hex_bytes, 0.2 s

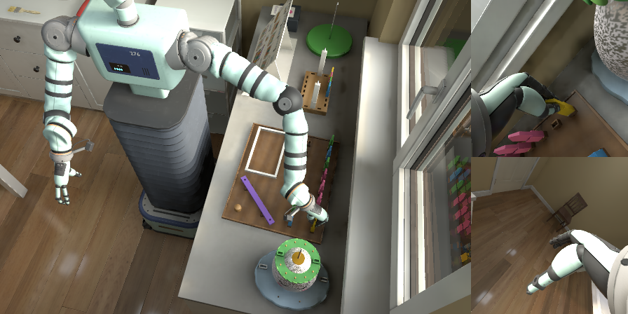R -553 1112 569, 0 100 0, -22 0 -98, 81, tips 13 -10 103, 18 89 104, 3 90 105. L 246 1313 523, 0 100 0, -96 0 29, 3, tips 13 -29 104, 18 -44 106, 4 -46 105. Base. Camera 1405, -2 85 52, 100 3 0

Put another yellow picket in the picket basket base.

8008008008008008000008008008008008008008008008007FB808762800800800FFF800800800800800800800800800800800800
